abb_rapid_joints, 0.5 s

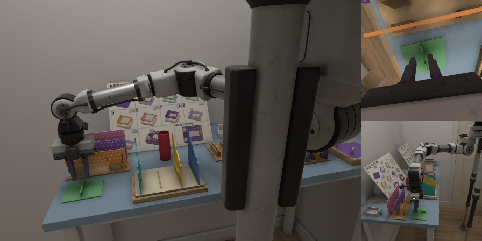R joints -27 94 -100 75 -83 80 90, 513 553 47, 0 2 -100, 18 -98 -2, 28. Torso joints 619. Base. Camera -127 257 443, 94 -4 -34, -6 -100 -5
MoveAbsJ [-26.8,94.4,-100.3,75.0,-83.1,80.4,90.3], vmax, fine, tool0;
g_MoveTo 27.6;
Set_torso [618.7];
Set_base [0.0,0.0,0.0];

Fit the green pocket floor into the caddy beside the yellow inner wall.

MoveAbsJ [-26.3,92.4,-101.9,75.1,-84.7,78.3,90.2], vmax, fine, tool0;
